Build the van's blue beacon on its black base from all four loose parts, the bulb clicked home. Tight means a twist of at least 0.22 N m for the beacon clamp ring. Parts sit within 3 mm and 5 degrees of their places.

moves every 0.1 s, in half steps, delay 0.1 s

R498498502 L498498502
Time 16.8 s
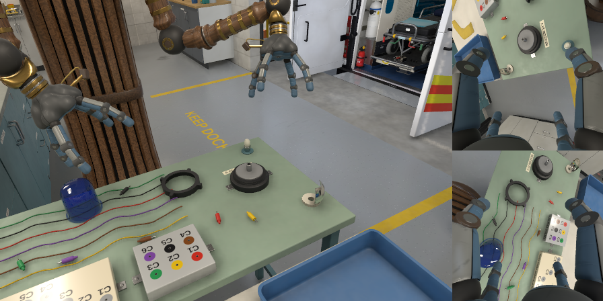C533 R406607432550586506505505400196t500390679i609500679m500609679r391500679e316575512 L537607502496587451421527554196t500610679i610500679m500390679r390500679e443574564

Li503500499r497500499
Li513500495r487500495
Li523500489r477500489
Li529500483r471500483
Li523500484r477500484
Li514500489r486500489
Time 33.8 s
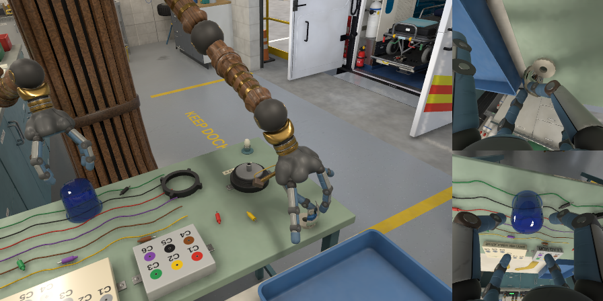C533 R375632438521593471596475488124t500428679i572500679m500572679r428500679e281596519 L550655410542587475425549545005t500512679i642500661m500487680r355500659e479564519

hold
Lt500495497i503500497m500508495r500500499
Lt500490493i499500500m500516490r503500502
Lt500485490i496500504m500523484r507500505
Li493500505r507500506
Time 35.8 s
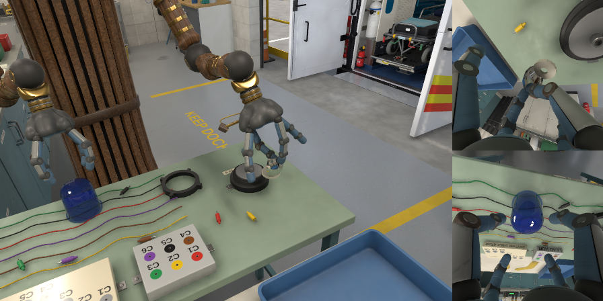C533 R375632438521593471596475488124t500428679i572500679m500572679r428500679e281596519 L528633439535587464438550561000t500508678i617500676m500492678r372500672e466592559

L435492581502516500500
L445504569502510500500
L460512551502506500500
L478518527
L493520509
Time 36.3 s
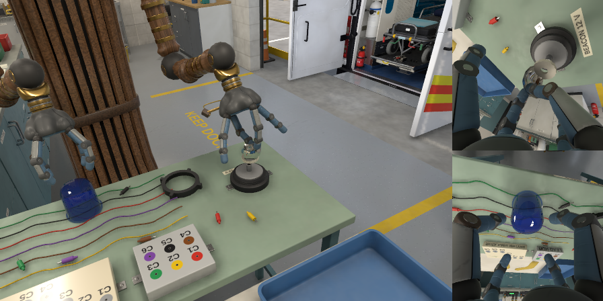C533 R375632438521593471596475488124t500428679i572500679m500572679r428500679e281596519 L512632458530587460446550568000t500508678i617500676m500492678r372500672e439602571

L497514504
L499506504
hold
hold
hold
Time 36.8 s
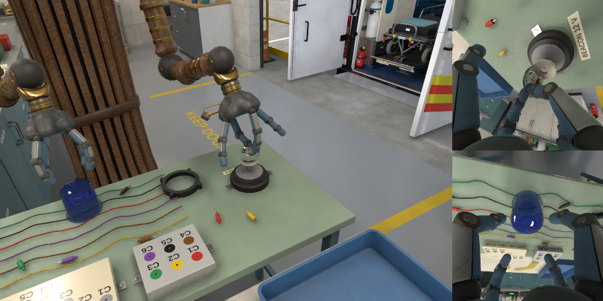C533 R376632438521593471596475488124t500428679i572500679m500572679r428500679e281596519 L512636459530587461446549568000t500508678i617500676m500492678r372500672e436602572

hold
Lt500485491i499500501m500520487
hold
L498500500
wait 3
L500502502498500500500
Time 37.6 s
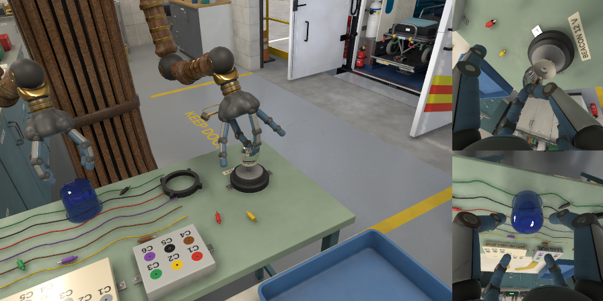C533 R375632438521593471596475488124t500428679i572500679m500572679r428500679e281596519 L511636459530587461446549568000t500508678i616500677m500492678r372500672e436602571

L498506502498498500500
L496508501498498500500
L496508501
L498508502
L500508502
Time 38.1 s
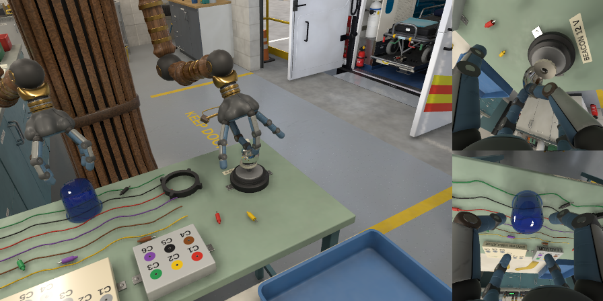C533 R375632438521593471596475488124t500428679i572500679m500572679r428500679e281596519 L511638459530586460446550567000t500508678i616500677m500492678r372500672e434603572

L500510502
L498512502
L500498502500500500500
L499496504t500489492
Lm500523485
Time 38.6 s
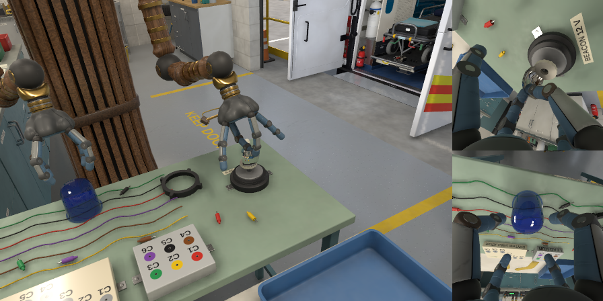C533 R375632438521593471596475488124t500428679i572500679m500572679r428500679e281596519 L511639459531586460446551567000t500506678i616500677m500490679r372500672e434603572

hold
hold
hold
L498494502
L498488502
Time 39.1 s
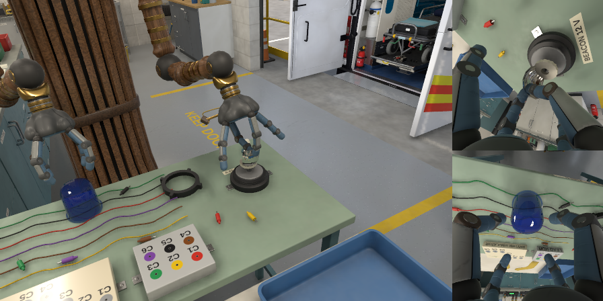C533 R375632438521593471596475488124t500428679i572500679m500572679r428500679e281596519 L511639459531586460446551567000t500507678i616500677m500491679r372500672e434603572

L500488502
L500492502
hold
hold
hold
L499500504496498497500
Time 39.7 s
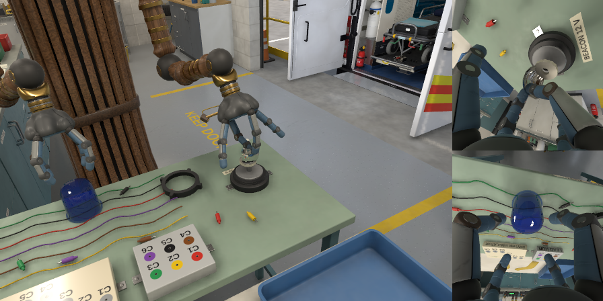C533 R375632438521593471596475488124t500428679i572500679m500572679r428500679e281596519 L511637459531586460446551567000t500507678i616500677m500491678r372500672e434603572

L499504506491494495500
L499506506489492492500
L497506504
L498506502
L502510502
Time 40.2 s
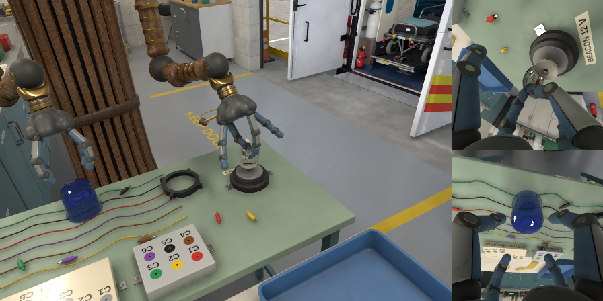C533 R375632438521593471596475488124t500428679i572500679m500572679r428500679e281596519 L511638459535583456445556562000t500507678i616500677m500491678r372500672e426604572

L500512502
L500510502
L498508502
L498510502
L499510504
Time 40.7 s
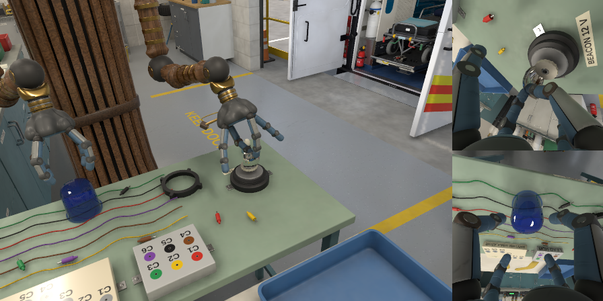C533 R376632438521593471596475488124t500428679i572500679m500572679r428500679e281596519 L512641459536582456445556562000t500507678i616500677m500491678r372500672e425604572

L500510502
L500508502
L500508502
L500508502
hold
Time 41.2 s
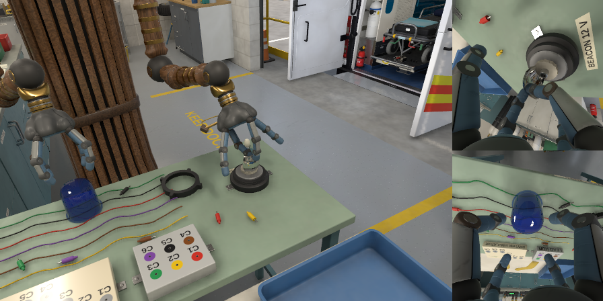C533 R375632438521593471596475488124t500428679i572500679m500572679r428500679e281596519 L511644459536583456445556562000t500507678i616500677m500491678r372500672e424604572

hold
Lt500490494m499516490
Lt500497498m500506497
Lt500501500m500499500
Lt500501500m500499500
Lt500502500m500498500
Lt500502499m500498499
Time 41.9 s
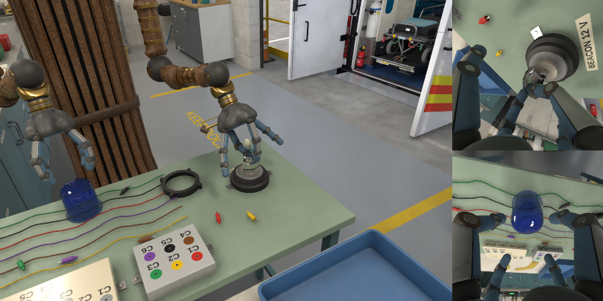C533 R375632438521593471596475488124t500428679i572500679m500572679r428500679e282596519 L511645459536583456445556562000t500509678i616500677m500489679r372500672e424604572

Lt500505500i506500497m500496499r497500498
Lt500505501i517500491m500496500r490500493
Li517500490r486500490
Lt500502501i516500490r488500490
L497496504t500504500i513500490m500497500r491500492
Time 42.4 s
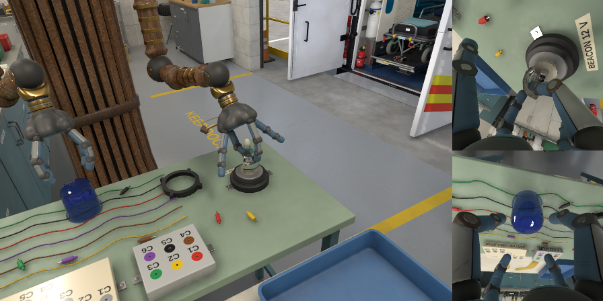C533 R375632438521593471596475488124t500428679i572500679m500572679r428500679e282596519 L511645459536583456445556562010t500514678i631500669m500485679r362500665e424604572

L492484511t500509500i512500490m500491500r492500493
L489472519t500514500i509500493m500486500r491500492
L485464532502502500500i506500495r495500496
L485466546506508499500r496500496
L490474567520522499500r498500498
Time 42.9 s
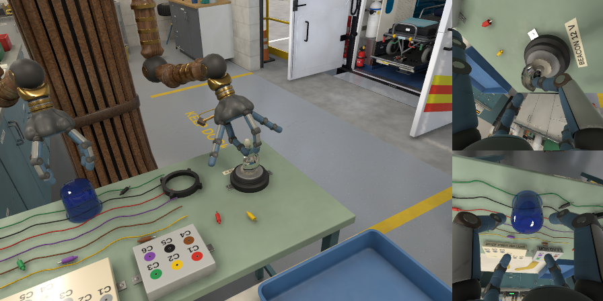C533 R375632438521593471596475488124t500428679i572500679m500572679r428500679e281596519 L509639464535583456447556563036t500528679i646500658m500472678r355500659e419604572

L495486584535534497500i502500498
L500496591543544498500i504500496
L502502591544548503500
L504508592544552505500
L506514592544552507500
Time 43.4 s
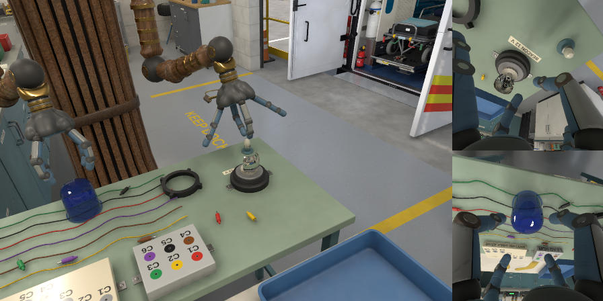C533 R375632438521593471596475488124t500428679i572500679m500572679r428500679e282596519 L508637488523594475477530593039t500529679i643500660m500471679r354500657e419604573

L505522588541550510500
L504528580535546511500
L503532561523530510500
L500534540513516506500
L499526520
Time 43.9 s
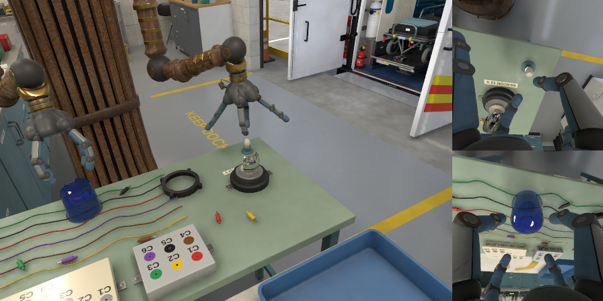C533 R376632438521593471596475488124t500428679i572500679m500572679r428500679e282596519 L508645509510599497514502599039t500529679i643500660m500471679r354500657e424604574

L499518508
L500510502
L500504502
hold
L500500502
hold
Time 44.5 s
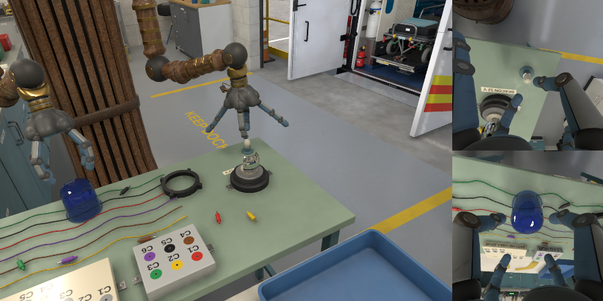C533 R375632438521593471596475488124t500428679i572500679m500572679r428500679e282596519 L508649510509600498516500599039t500529679i643500660m500471679r354500657e422604574

hold
L499514504
L499530506t500498500i503500497m500503500
L499544506t500496500m500505500
L499552504t500496500
L499542504t500496500i503500497m500505500
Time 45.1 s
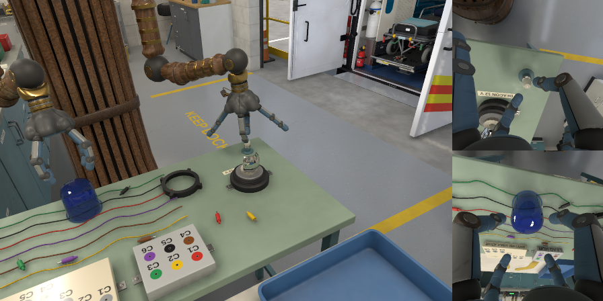C533 R375632438521593471596475488124t500428679i572500679m500572679r428500679e282596519 L508655511509600498516500599036t500528679i643500660m500472679r354500657e420604574

L498526502t500496500m500505500
L498512502t500496500m500505500
Lt500496500m500505500
L500498502t500496500m500505500
Lt500496500m500505500
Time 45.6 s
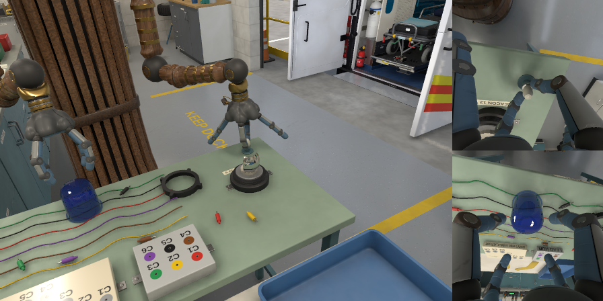C533 R375632438521593471596475488124t500428679i572500679m500572679r428500679e282596519 L508662511509600498516500599023t500521679i642500661m500479679r354500657e419604574

Lt500498500m500501499
Lt500490494i502500498m500516490r503500503
Lt500480487i499500501m500531479r507500506
Lt500472480i495500504m500540469
Li493500505m500539470r508500506
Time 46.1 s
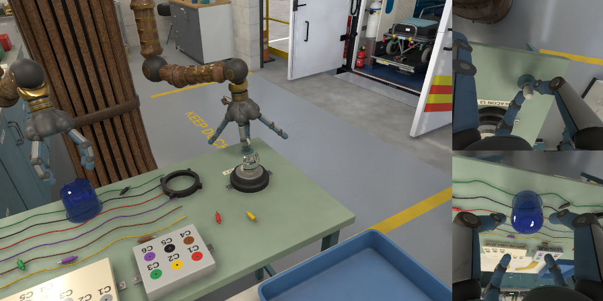C533 R375632438521593471596475488124t500428679i572500679m500572679r428500679e282596519 L508662511509600498516500599017t500519678i641500662m500482678r355500658e419604574

Lt500474482i492500506r508500506
L500496502i492500506r508500506
L500482502i492500505r508500505
L498466498500502500500i495500503r508500505
L498446484500510500500i498500501r508500505
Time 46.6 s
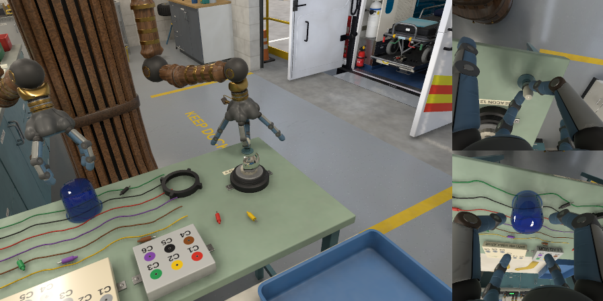C533 R375632438521593471596475488124t500428679i572500679m500572679r428500679e282596519 L508660511509600498516500599015t500517677i630500670m500483678r368500669e419604574

L497434465502522500500i496500502r508500505
L498434445502538500500r508500504
L499444427500554500500
L498452417500560500500i495500502e590488493
L497460411500560500500r504500502
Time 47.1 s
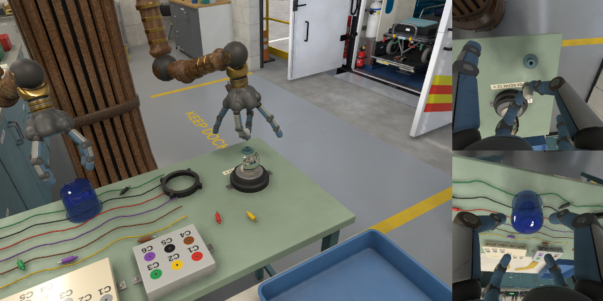C533 R375632438521593471596475488124t500428679i572500679m500572679r428500679e282596519 L508644499509600497543499590015t500517677i624500674m500483678r380500675e432603573

L499470411500560500500i496500502
L498474409498560500500i495500502
L497482411498550500500
L496494419498540500500
L496514443498524500500
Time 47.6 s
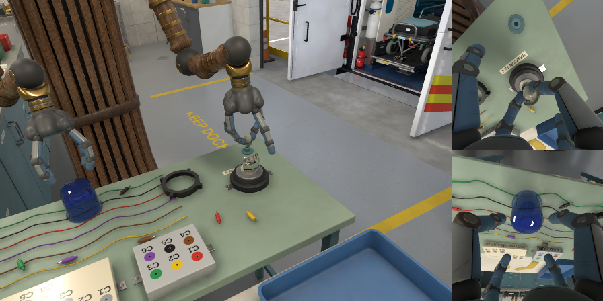C533 R376632438521593471596475488124t500428679i572500679m500572679r428500679e281596519 L508636474507600494584497555015t500517677i617500677m500483678r384500677e457596567

L499530469
L500532490496502501500
L498528500
L499520504
L500512502
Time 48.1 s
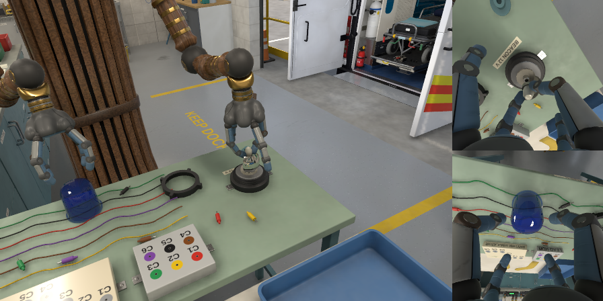C533 R375632438521593471596475488124t500428679i572500679m500572679r428500679e281596519 L508643465506600492590498544015t500517677i616500677m500483678r384500677e461594563

hold
hold
hold
hold
hold
hold
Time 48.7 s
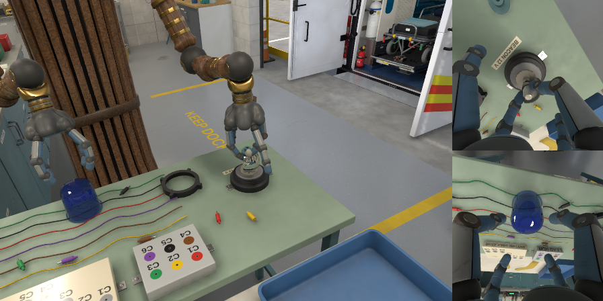C533 R375632438521593471596475488124t500428679i572500679m500572679r428500679e281596519 L508645465506599492589499545015t500517677i616500677m500483678r384500677e461595564

L498500502
hold
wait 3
L499502504498500502500
L499506506497500504500
hold
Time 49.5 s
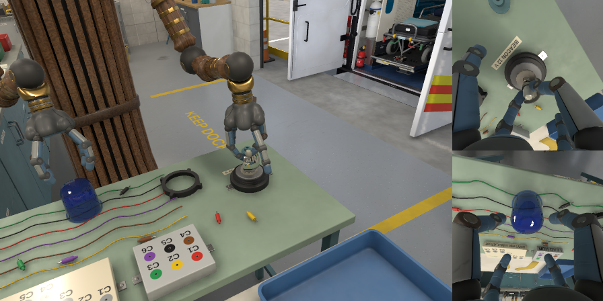C533 R375632438521593471596475488124t500428679i572500679m500572679r428500679e281596519 L508645465505599491589499545015t500517677i616500677m500483678r384500677e460595564

L500502502
L498506502
L498508502
L498508502
L500506502
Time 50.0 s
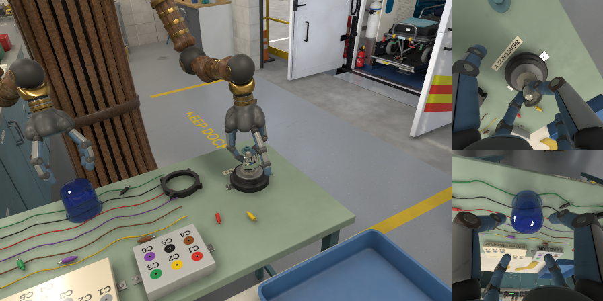C533 R375632438521593471596475488124t500428679i572500679m500572679r428500679e281596519 L508647465504599491589501545015t500517677i616500677m500483678r384500677e460595564

L500506502
hold
hold
hold
L498508502
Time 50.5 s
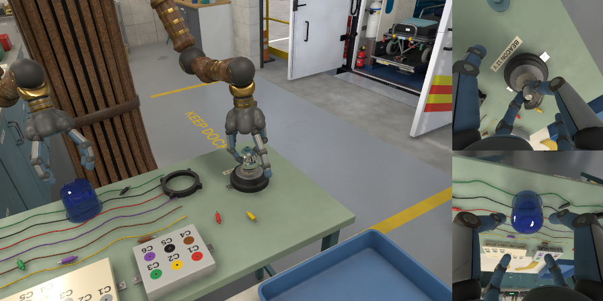C533 R375632438521593471596475488124t500428679i572500679m500572679r428500679e281596519 L508649465504599491589501545015t500517677i616500677m500483678r384500677e459595564

L498514502
L497520504
L497524504
L498526502
L497526504
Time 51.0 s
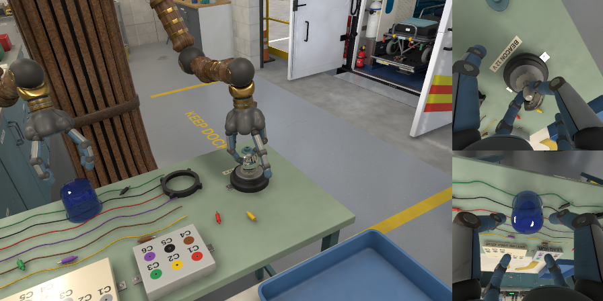C533 R375632438521593471596475488124t500428679i572500679m500572679r428500679e281596519 L508650465505599490590500545014t500517677i616500677m499483677r384500677e459595564

hold
L497524504
L497514504
L499504504
L499498504
L499494504
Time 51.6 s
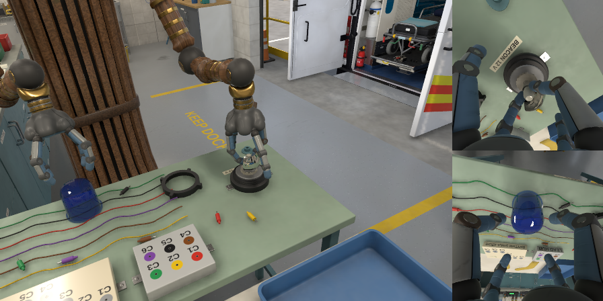C533 R375632438521593471596475488124t500428679i572500679m500572679r428500679e282596519 L508650465504599490590501544014t500517677i616500677m499483677r384500677e459595564

L499494504
hold
hold
hold
R498516502 L499498504t500480488m501530480
R498534500500498500500t500503500i497500500m500497500r503500500 Lt500493496m500511494
